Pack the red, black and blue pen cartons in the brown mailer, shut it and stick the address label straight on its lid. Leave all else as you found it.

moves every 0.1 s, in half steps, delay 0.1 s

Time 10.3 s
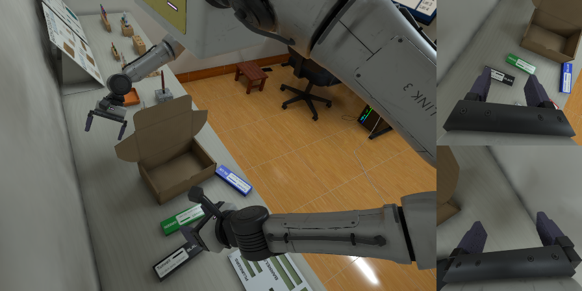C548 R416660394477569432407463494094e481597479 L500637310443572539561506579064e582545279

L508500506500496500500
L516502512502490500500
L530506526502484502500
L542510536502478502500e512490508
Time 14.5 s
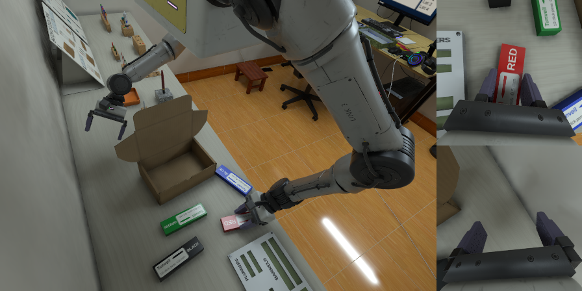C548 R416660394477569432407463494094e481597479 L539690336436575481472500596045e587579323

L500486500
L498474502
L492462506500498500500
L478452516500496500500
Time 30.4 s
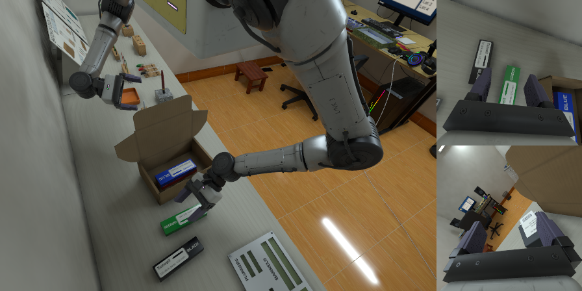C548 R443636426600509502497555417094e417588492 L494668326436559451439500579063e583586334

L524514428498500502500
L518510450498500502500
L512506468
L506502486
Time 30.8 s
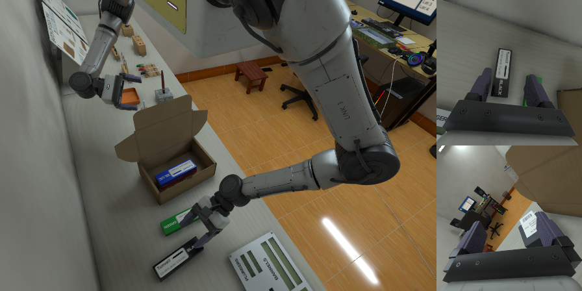C548 R443636426600509502497555417094e417588492 L498670312435557450439500579063e584584327

hold
L500500500
hold
L498502498
L490514494
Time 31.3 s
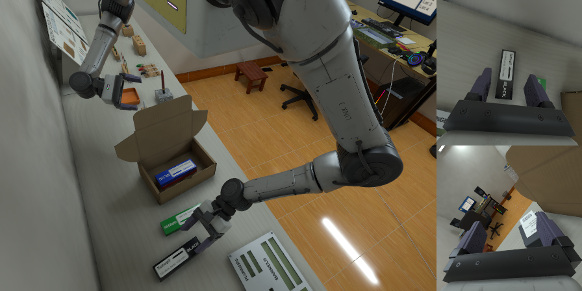C548 R443636426600509502497555417094e417588492 L499671311435557450439500579063e584584327

L480528486
L466548474
L458564468500498500500
L460566470
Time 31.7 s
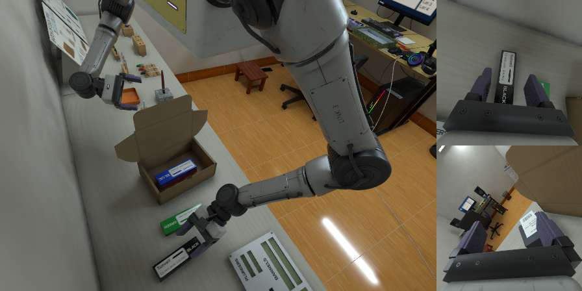C548 R443636426600509502497555417094e417588492 L492680306435557449439500579063e576592327

L470558478
L484542486500500500500
L494526494
L498512498
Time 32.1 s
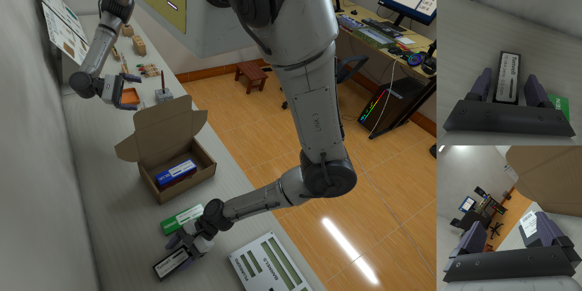C548 R443636426600509502497555417094e417588492 L488689303435557449438500579063e567598327

hold
hold
L500500500500500500474
hold
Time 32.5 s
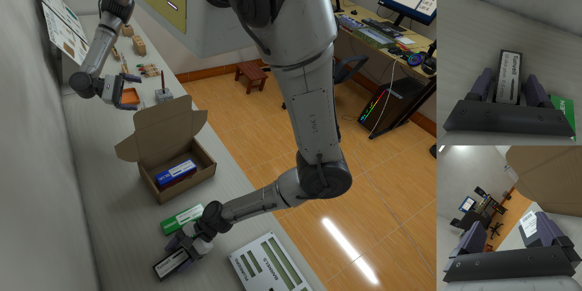C548 R443636426600509502497555417094e417588492 L488690303435557449438500579063e567598327

hold
hold
hold
hold
hold
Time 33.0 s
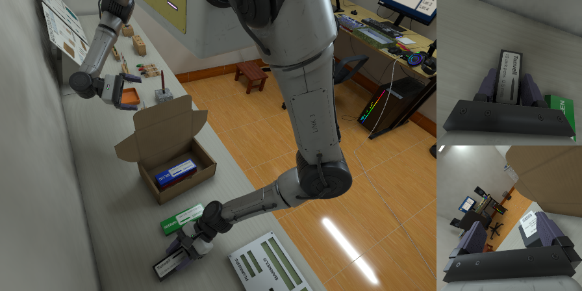C548 R443636426600509502497555417094e417588492 L488690303435557449438500579045e567598327

hold
hold
L500492500
L500480502e512490494
L500466508
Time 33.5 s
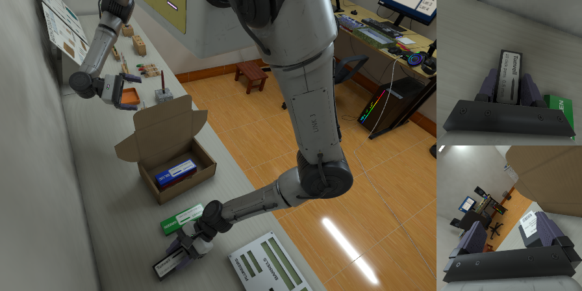C548 R443636426600509502497556417094e417588492 L488688303436557449438500579045e568597326

L498456516
L496448536
L492446556
L488448576
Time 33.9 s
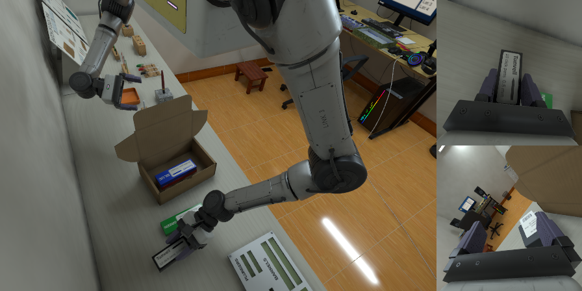C548 R443636426600509502497555417094e417588491 L487676312436557449438500579045e574593330

L486452588
L484456596e514496548
L487460600
L485466600500502502500
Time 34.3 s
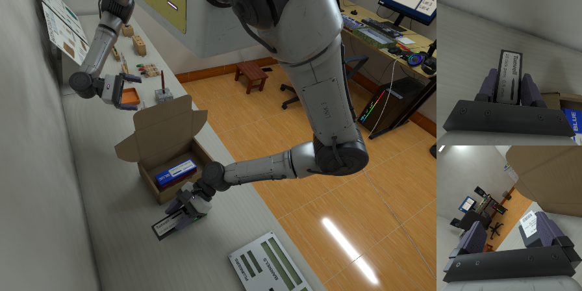C548 R443636426600509502497555417094e417589492 L484668330436557449438500579045e578592341

L485472602
L485482604
L485490604
L485496606
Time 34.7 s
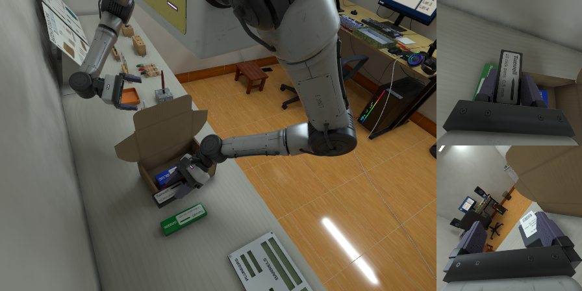C548 R443636426600509502497556417094e417588492 L481664354435557450439500579045e576592355

L483500604e472506558
L484500594e472506550
L486500578500502500500
L492502556
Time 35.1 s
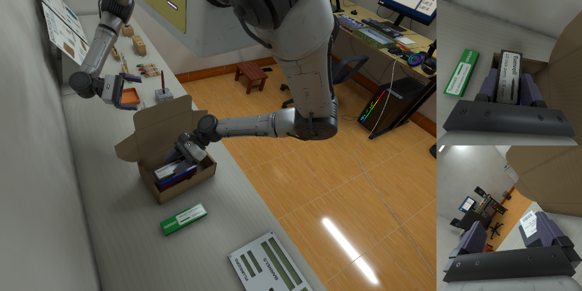C548 R443636426600509502497556417094e417588491 L478664373434557450439500580045e571593366

L494500536
L496500516
hold
hold
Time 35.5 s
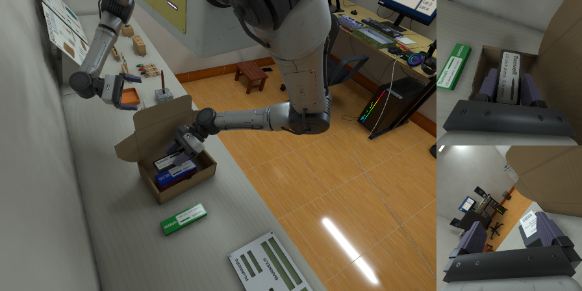C548 R443636426600509502497555417094e417588491 L477664376434557450440500580045e569593369

hold
L502512500
L504526500500500498500
L502542498
L502554498
